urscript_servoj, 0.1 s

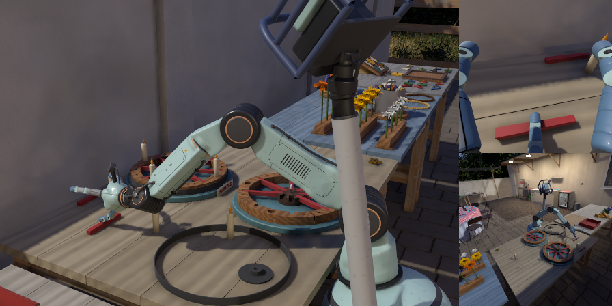R joints -17 40 86 -137 42 -91, 754 124 99, 95 -18 -25, -28 -83 -49, 142, tips 0 -80 146, 70 40 147, -68 39 147. Torso joints 158. Base. Camera -299 1152 753, 46 -82 -34, -87 -49 1
servoj([-0.2988, 0.7054, 1.5051, -2.3858, 0.7294, -1.5900])
rq_move(0)
set_thumb([0.000, -0.080, 0.146])
set_index([0.070, 0.040, 0.147])
set_middle([-0.068, 0.039, 0.147])
set_torso([0.158])
set_base([0.000, 0.000, 0.0000])

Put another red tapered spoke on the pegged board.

servoj([-0.3078, 0.6294, 1.6758, -2.4274, 0.8013, -1.5176])
set_index([0.071, 0.041, 0.146])
set_middle([-0.075, 0.044, 0.143])
